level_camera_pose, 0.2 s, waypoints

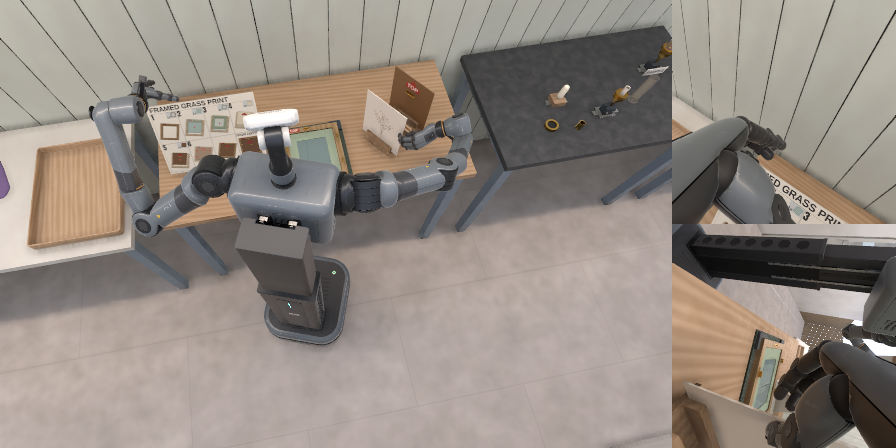R 288 1376 953, -62 55 56, -66 3 -75, 22, tips 17 28 123, 25 67 124, 6 65 125, -14 65 121. L -567 1059 911, 50 67 56, 82 -14 -56, 96, tips 17 13 122, 29 -106 123, 6 -107 125, -18 -107 121. Base. Camera 1529, 0 92 39, 100 0 0
R572844488438555556434503425022t500500500i500500500m500500500r500500500 L358765478550567556582486444096t500500500i500500500m500500500r500500500 B500500500

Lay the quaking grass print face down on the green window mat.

R568848492438555556434503425016t500503500i500497500m500495499r500494500
